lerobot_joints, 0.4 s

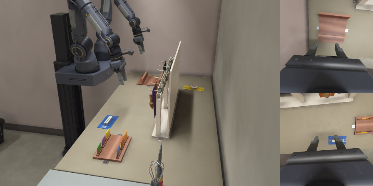R joints 5 8 -24 123 -14 28 -21, 363 -369 223, 26 0 -97, 1 -100 0, 54. L joints 12 3 0 136 -37 26 16, 333 280 223, 26 0 -97, 0 -100 0, 59. Torso joints 567. Base. Camera 727 -1627 717, -20 90 -40, 98 21 0
{"right_j1.pos": 5.2, "right_j2.pos": 7.8, "right_j3.pos": -24.2, "right_j4.pos": 123.1, "right_j5.pos": -14.0, "right_j6.pos": 27.7, "right_j7.pos": -20.7, "right_grip.pos": 49, "left_j1.pos": 12.4, "left_j2.pos": 3.0, "left_j3.pos": 0.2, "left_j4.pos": 135.9, "left_j5.pos": -36.7, "left_j6.pos": 26.4, "left_j7.pos": 16.1, "left_grip.pos": 54, "t1.pos": 566.7, "forward.pos": 0.0, "left.pos": 0.0, "turn_left.pos": 0.0}

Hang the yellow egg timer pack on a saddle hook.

{"right_j1.pos": 5.2, "right_j2.pos": 7.8, "right_j3.pos": -24.3, "right_j4.pos": 123.2, "right_j5.pos": -14.1, "right_j6.pos": 27.7, "right_j7.pos": -20.6, "right_grip.pos": 49, "left_j1.pos": 12.4, "left_j2.pos": 2.9, "left_j3.pos": 0.2, "left_j4.pos": 135.9, "left_j5.pos": -36.7, "left_j6.pos": 26.4, "left_j7.pos": 16.1, "left_grip.pos": 54, "t1.pos": 566.7, "forward.pos": 73.7, "left.pos": -2.3, "turn_left.pos": 0.0}
